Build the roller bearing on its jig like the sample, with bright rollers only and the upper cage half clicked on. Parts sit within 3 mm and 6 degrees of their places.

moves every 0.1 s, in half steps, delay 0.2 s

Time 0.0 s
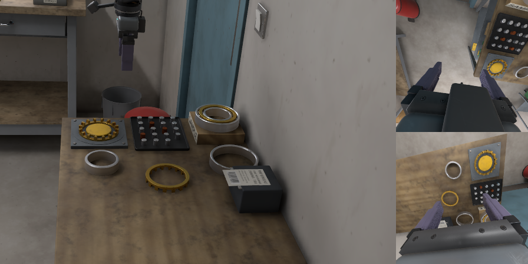C528 R465641600500600500482500598094e412545558 L455652698500600500519500402094e378628734

hold
B503496505
B510487517
B520475533
B529466546
B534460553
B535459555
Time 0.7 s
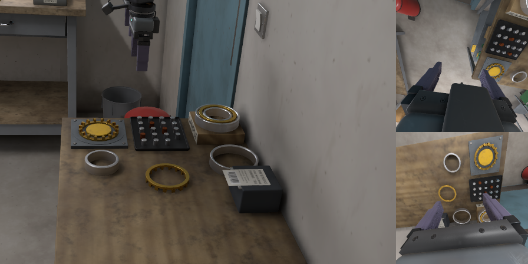C528 R478641603500600500475500597094e424545557 L461652700500600500525500403094e381628731

B532463550
B526470540
B516481526
hold
hold
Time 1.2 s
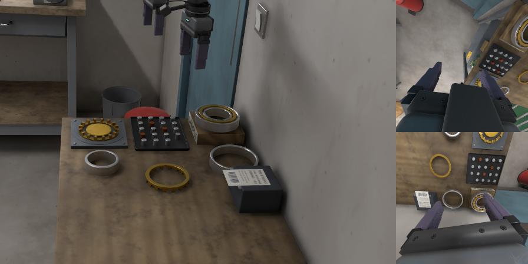C528 R513640614500600500457500590094e472545560 L478652706500600500543500410094e394628722

hold
hold
hold
hold
R492510506500500500460
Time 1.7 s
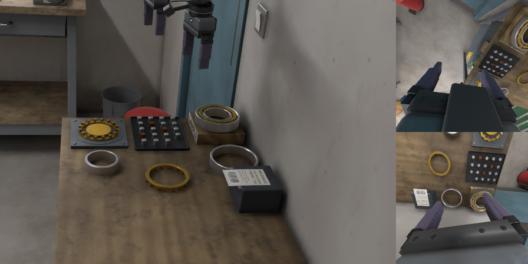C528 R512641615500600500457500590094e472545560 L477652707500600500543500410094e394628722

R482524513500500500460
R470540521500500500460
R458552528500500500460
R448566535500500500460e516532519
R444576541500500500468e520538524
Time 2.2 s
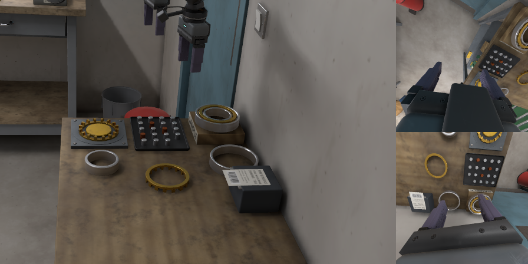C528 R507647618500600500457500590067e473546561 L477652706500600500543500410094e394628722

R441580543e523534531
R441580543e521546535
R442582541e517556532
R445586539e518556543
R451588536e518552547
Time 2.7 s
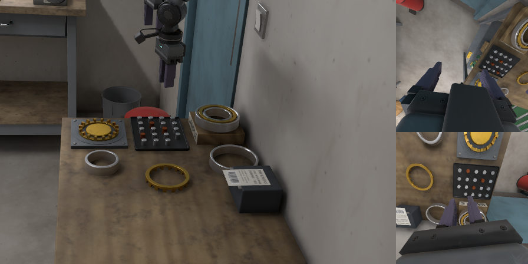C528 R491669630500600499457500590028e479557569 L477652706500600500543500410094e394628722

R453590533e514554549
R460594528e509558547
R466596522e502562547
R478586515e498554538
R490568507e496542529
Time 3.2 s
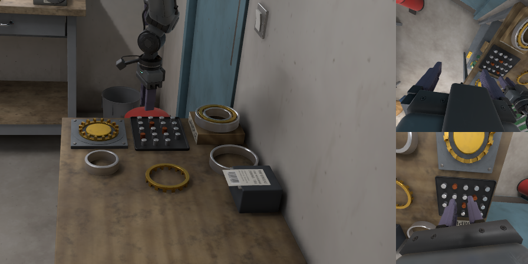C528 R479694639500600500457500590028e483572582 L477652706500600500543500410094e394628722

R498548501e495528518
R500532500e496518511
R500518500e498510505
R500510500e499506503
hold
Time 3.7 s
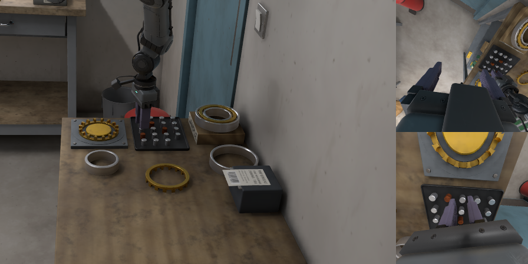C528 R477709640500600500457500590028e482583590 L477652706500600500543500410094e394628722

hold
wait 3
R497502499
R495502498e494508492
R495502498
hold
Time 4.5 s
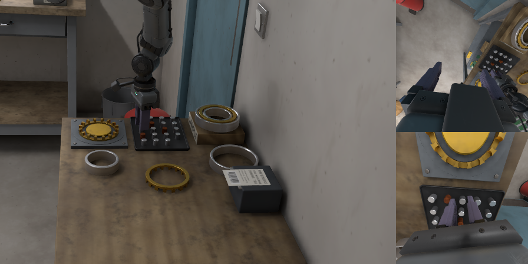C528 R476710640500600500457500590028e482584591 L477652707500600500543500410094e394628722

hold
R501510502500500500485
R498520501
R498516501
hold
